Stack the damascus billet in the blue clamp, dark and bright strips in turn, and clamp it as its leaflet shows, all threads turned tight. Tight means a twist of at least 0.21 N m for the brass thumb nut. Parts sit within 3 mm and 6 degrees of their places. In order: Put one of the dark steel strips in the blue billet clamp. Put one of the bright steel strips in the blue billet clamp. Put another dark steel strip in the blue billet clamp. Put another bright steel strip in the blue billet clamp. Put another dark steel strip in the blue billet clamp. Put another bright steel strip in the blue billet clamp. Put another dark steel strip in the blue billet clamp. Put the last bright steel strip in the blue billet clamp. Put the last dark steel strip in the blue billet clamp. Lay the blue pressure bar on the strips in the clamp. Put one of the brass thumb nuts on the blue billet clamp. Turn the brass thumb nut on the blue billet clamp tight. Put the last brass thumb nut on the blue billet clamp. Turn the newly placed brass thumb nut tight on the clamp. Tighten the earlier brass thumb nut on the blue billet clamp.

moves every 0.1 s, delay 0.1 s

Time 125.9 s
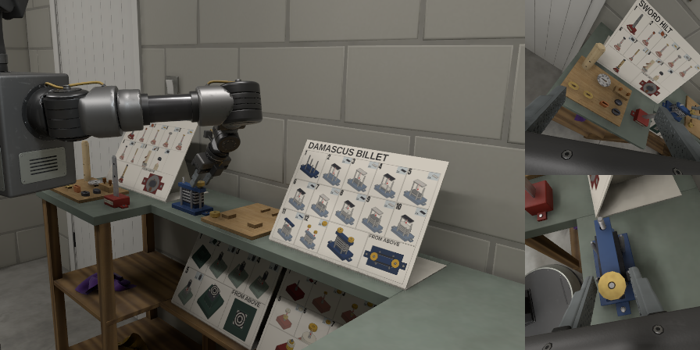C513 R449596641456578545572501569041e486524549 L292533684560564548579464449110e218462602

hold
hold
R501500499497500496500
R501501499493500493500
R500501499490500490500 L500500500
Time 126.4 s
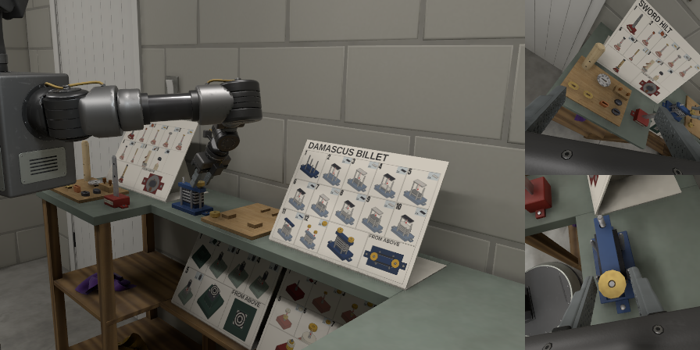C513 R449596641459580543572500569041e486523550 L292533684560564548579464449110e218462602

R500502499487500489500
R501501499487500488500
R501501499487500488500
R501501498487500488500
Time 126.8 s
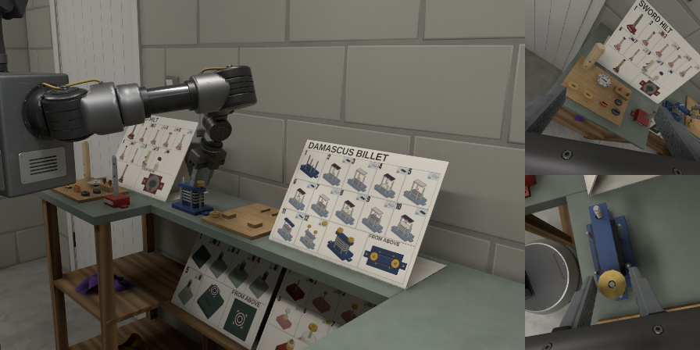C513 R450597640473592528572501569041e482516561 L292533684560564548579464449110e218462602

R501500499488500488500
R501501499488500488500
R501501499487500488500e476484535
R501500499489500489500
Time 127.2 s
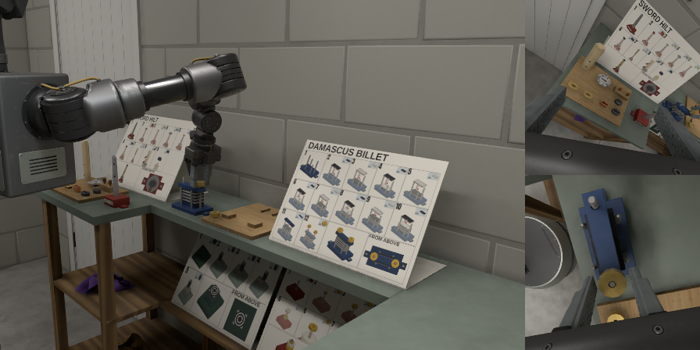C513 R450598640489599510572501569041e474509574 L292533684560564548579464449110e218462602

R501500500491497491500
R500500499495481494500
R500500499498463498500
R500500499500454500500
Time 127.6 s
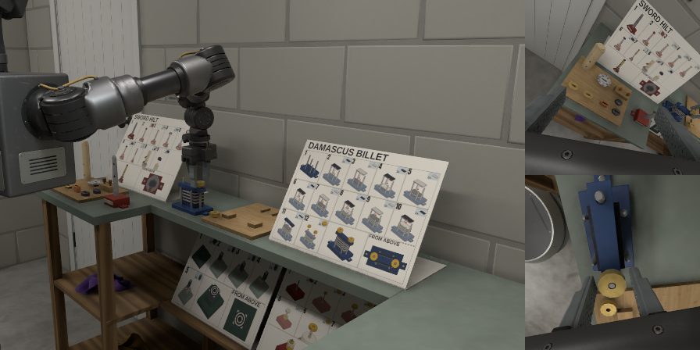C513 R450598640500600500559500581041e466505585 L292533684560564548579464449110e218462602

R501500500500452500500
R500500500500452500500e494488502
R499500500500455500500
R500500500500472500500 L499500500
